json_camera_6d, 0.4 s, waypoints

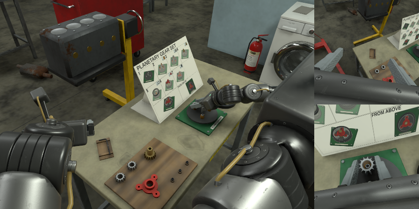R 190 -4 1190, -61 18 77, 62 -50 61, 39. L -225 54 584, -25 -7 97, 97 -8 24, 110. Base. Camera 821, 1 -77 -64
{"right": {"position": [0.190, -0.004, 1.190], "rotation": [-0.492, -0.848, -0.195, 0.618, -0.499, 0.608], "gripper": 0.039}, "left": {"position": [-0.225, 0.054, 0.584], "rotation": [-0.062, -0.994, -0.093, 0.966, -0.084, 0.245], "gripper": 0.110}, "base": [0.000, 0.000, 0.000]}

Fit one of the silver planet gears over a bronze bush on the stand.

{"right": {"position": [0.190, 0.008, 1.198], "rotation": [-0.492, -0.848, -0.195, 0.618, -0.499, 0.607], "gripper": 0.000}, "left": {"position": [-0.226, 0.055, 0.584], "rotation": [-0.062, -0.994, -0.094, 0.966, -0.084, 0.245], "gripper": 0.110}, "base": [0.000, 0.000, 0.000]}
